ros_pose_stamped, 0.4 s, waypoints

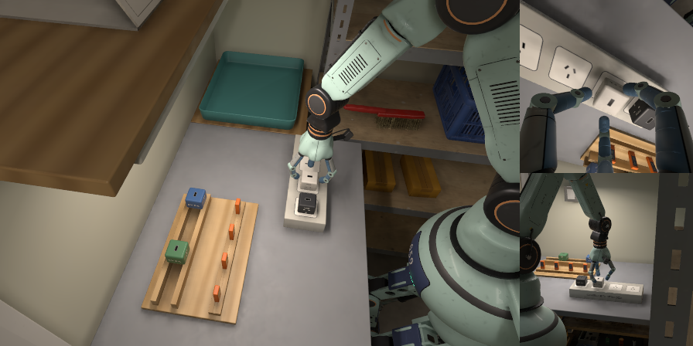R 350 -188 889, 2 1 -100, 0 100 1, 56, tips 0 -32 144, 34 16 146, -35 16 146. Base. Camera 398 439 1597, 9 -64 -76, -99 -17 2
pose: {position: {x: 0.3496, y: -0.1879, z: 0.8891}, orientation: {x: 0.000, y: 1.000, z: 0.006, w: 0.010}}
gripper: {position: 0.0557}
thumb: {thumb_x: 0.0000, thumb_y: -0.0320, thumb_z: 0.1438}
index: {index_x: 0.0340, index_y: 0.0158, index_z: 0.1457}
middle: {middle_x: -0.0347, middle_y: 0.0157, middle_z: 0.1459}
base: {forward: 0.0000, left: 0.0000, turn_left: 0.000}

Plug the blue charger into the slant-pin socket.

pose: {position: {x: 0.4263, y: -0.1548, z: 0.9313}, orientation: {x: 0.191, y: 0.974, z: -0.012, w: 0.122}}
gripper: {position: 0.0640}
thumb: {thumb_x: 0.0000, thumb_y: -0.0387, thumb_z: 0.1463}
index: {index_x: 0.0353, index_y: 0.0190, index_z: 0.1461}
middle: {middle_x: -0.0354, middle_y: 0.0199, middle_z: 0.1466}
base: {forward: 0.0000, left: -0.0001, turn_left: 0.000}
